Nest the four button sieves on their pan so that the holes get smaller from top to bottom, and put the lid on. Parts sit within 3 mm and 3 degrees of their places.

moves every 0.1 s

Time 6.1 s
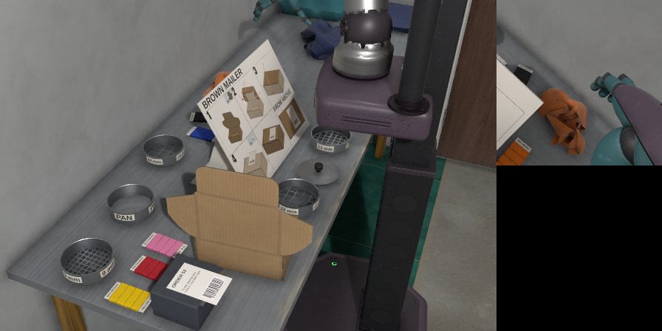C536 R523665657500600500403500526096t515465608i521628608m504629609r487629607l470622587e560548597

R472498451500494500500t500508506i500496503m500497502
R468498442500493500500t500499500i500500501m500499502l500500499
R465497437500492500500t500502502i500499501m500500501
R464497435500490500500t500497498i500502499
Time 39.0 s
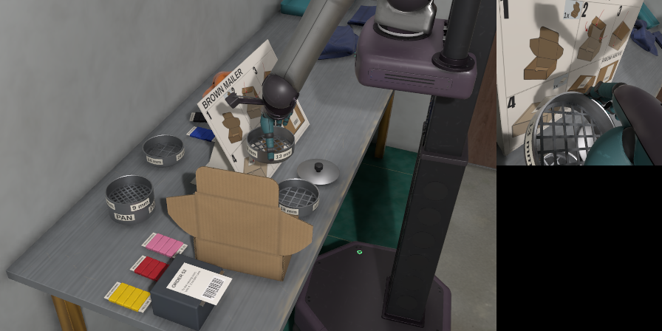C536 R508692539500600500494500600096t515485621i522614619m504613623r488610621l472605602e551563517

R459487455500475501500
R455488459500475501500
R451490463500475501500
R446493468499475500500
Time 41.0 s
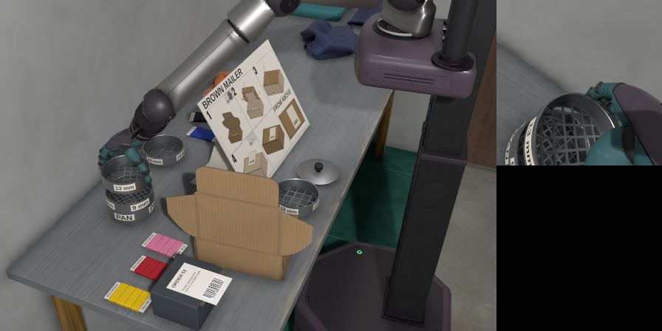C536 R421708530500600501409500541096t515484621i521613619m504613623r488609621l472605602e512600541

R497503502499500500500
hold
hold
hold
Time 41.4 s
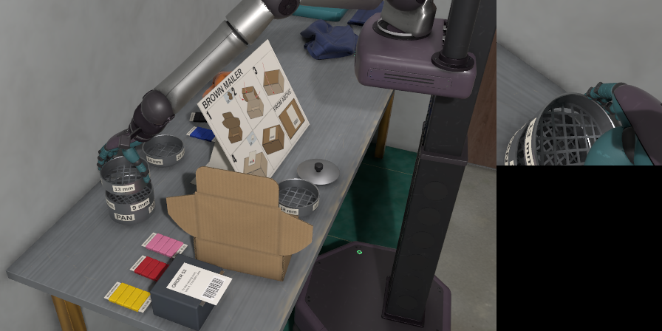C536 R420708530500600500409500541096t514484620i521614619m504612623r488609621l472605602e511601541

hold
R499503501
R500505501
R500506501
R500506501
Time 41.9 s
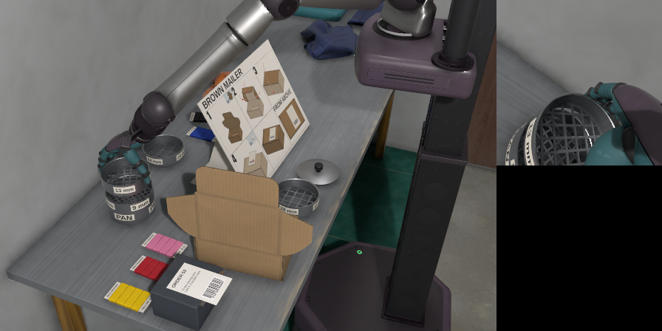C536 R421709530500600500409500541096t514484620i521613619m504612623r488609621l472605602e511602541

R500507500
R500507500
R500507501
R500507501t497517503r502492502
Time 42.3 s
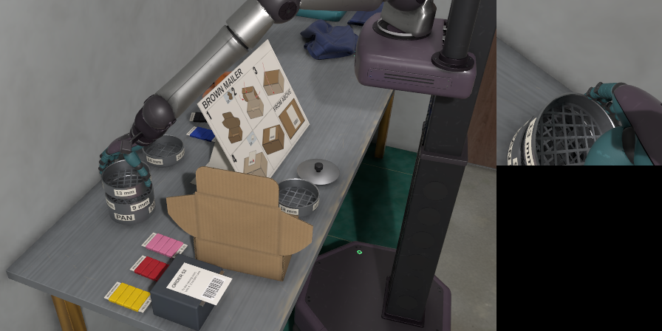C536 R421711530500600500409500541096t514484620i521613619m504612623r488609621l472605602e511603541

R500507501
R499508501
R499507501
R499508501
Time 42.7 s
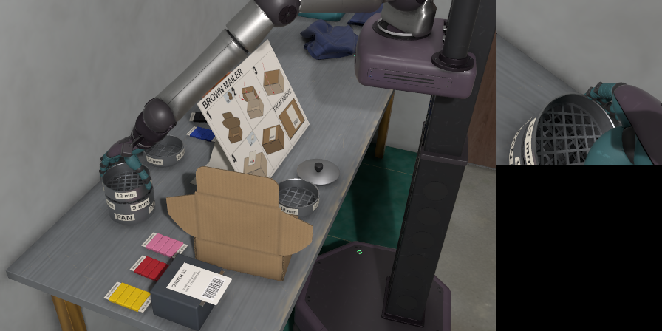C536 R421713530500600500409500541096t514484620i521614619m504612623r488609621l472605602e511605541

R499508501
R499508501
R499508501500500501500
R499507501
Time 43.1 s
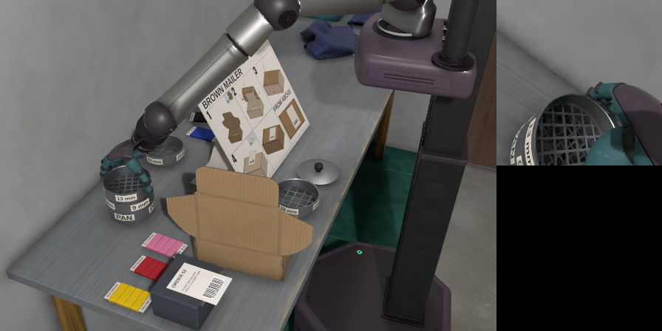C536 R421716530500600500409500541096t514484620i521613619m504612623r488609621l472605602e511607541

hold
hold
Rt498517503
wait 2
R499504502t499508502i499493503m500492502r501496501
Rt499500500i500499500m500500501r500500501
Rt500498499i500502499m500502499r500502499l500502499
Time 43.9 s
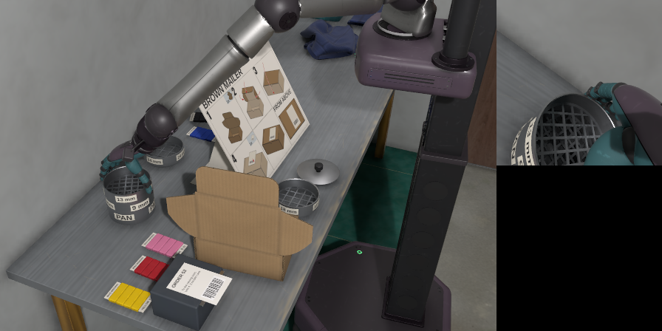C536 R421716530499600500409499541096t514482620i521615619m504614624r488610621l472605602e511608540

Rt498496498i500504497m500504497r500504497l500505497
Rt500493495i500510492m500512490r500511492l500509493
Rt505484488i500514488m500514488r500513490l499512490
Rt501488489i500508493m500510491
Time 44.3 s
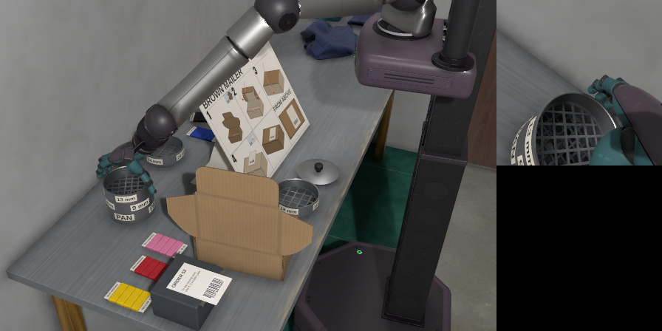C536 R421717530499600500409499541096t517468612i521627609m504626613r488622612l471615594e511609540

Rt499494494i500502498m500503496r500508494
Rl499505495
Ri500499501l499504495
hold
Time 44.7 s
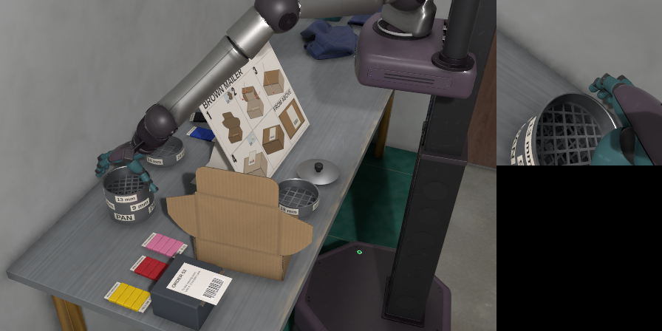C536 R421717530499600500409499541096t515466609i521627609m504627611r488627608l470621588e511608540

Re506500489
Re509502483
Re512505478
Re513506477
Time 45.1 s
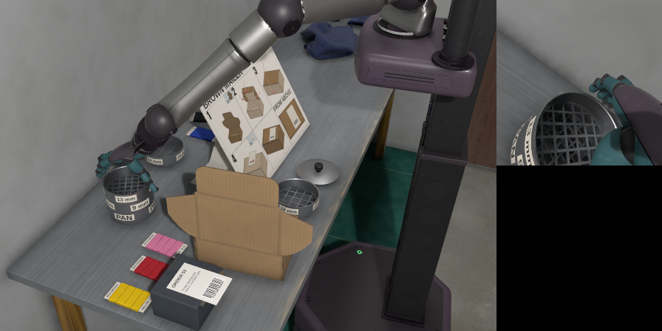C536 R421717530499600500409500541096t515466609i521627609m504627611r488628607l470620589e513610537

hold
hold
R499500501
hold
hold
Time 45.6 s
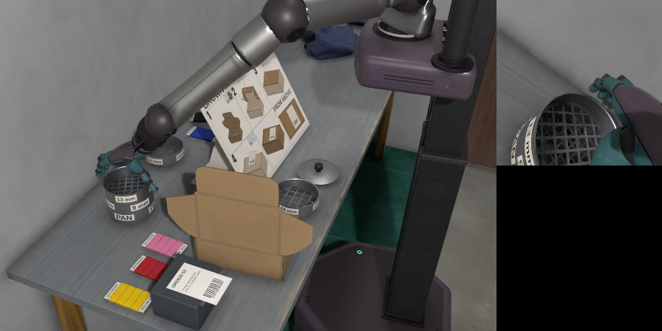C536 R421717530499600500409499541096t515466609i521627609m504627611r488628607l470620589e515611534

hold
hold
Re531535461
Re536544456
Re538549456
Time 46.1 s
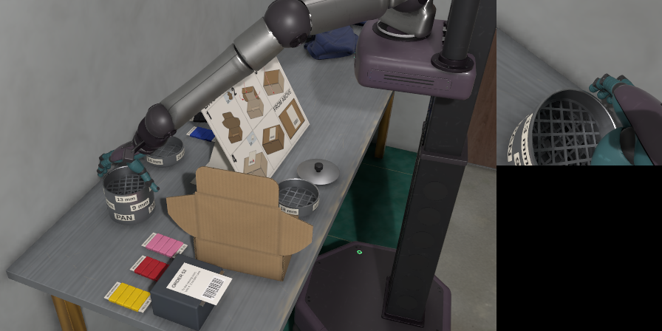C536 R422718532501600501410500543096t515466609i521627609m504627611r488628607l470620589e517614531

Re535545464
R496490489e528532472
R497481491e521509479
R505469496e518481478
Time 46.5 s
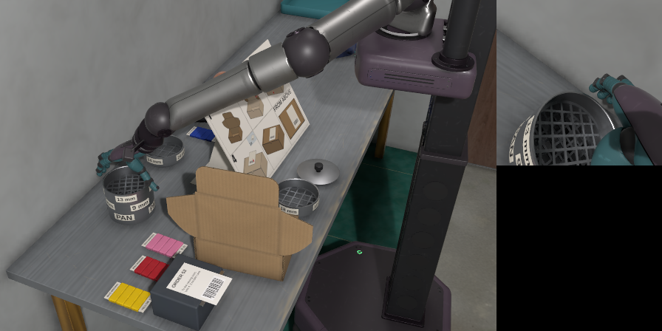C536 R421715530500600500409500541096t515466609i521627609m504627611r488628607l470620589e526624522

R518459497e523461471
R534455496e533448464
R550458493e543445461
R561466492e550445463
